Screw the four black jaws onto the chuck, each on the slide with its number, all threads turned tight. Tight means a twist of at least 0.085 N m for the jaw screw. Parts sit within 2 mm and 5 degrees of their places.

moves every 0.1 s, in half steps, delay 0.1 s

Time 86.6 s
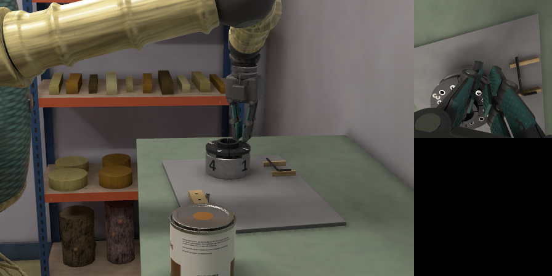C517 R521606616500600500597500475013e514512501

R498500500500502500500
R506500498500536500500
R512500496500566500500e494478504
R514500492500586500500
R514500490500592500500
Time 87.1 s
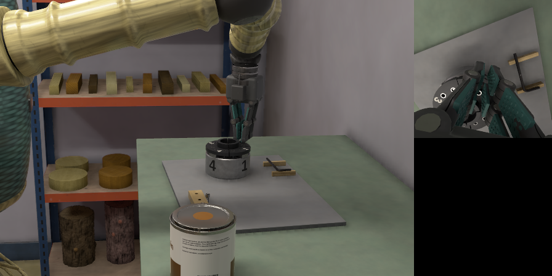C517 R523606616500600500587500451008e514511501

R512500488500592500500
R508500486500592498500
R506500484498592498500
R504500484498586500500
R500500486500574500500
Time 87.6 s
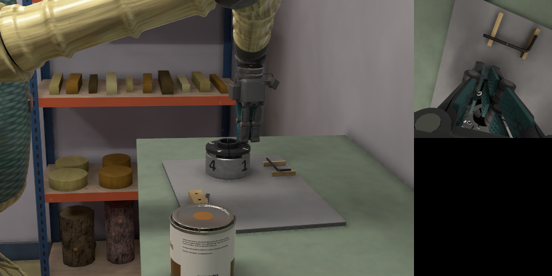C517 R525606612500600500520500402008e512505500

R498500490500554500500
R498500496498526500504
R498500502498488500500
R500500510500452500500
R500500516500420500500e506520506
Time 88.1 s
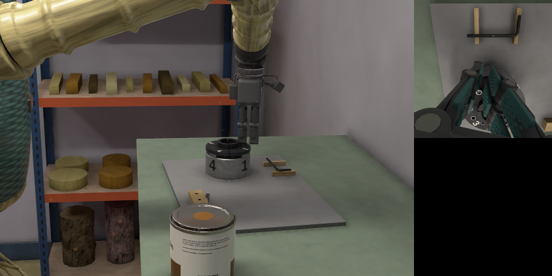C517 R525606611500600500498500400012e511502500

R496500518500400500500
R490498520500392500500
R486498518498392500500
R484500514500394498500
R484500510500400498500
